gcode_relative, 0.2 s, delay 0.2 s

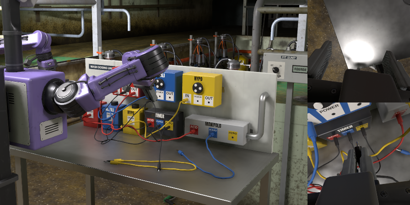R 572 -253 220, 55 -10 -83, -17 -99 1, 11. L 425 197 252, 16 -8 -98, -43 -91 0, 94. Base. Camera -1008 -1205 610, 84 50 -22, 51 -86 0

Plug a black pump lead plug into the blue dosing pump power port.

T1 G91 G1 X9.9 Y1.0 Z-0.3 A0.0 B0.0 C0.3 S0.0
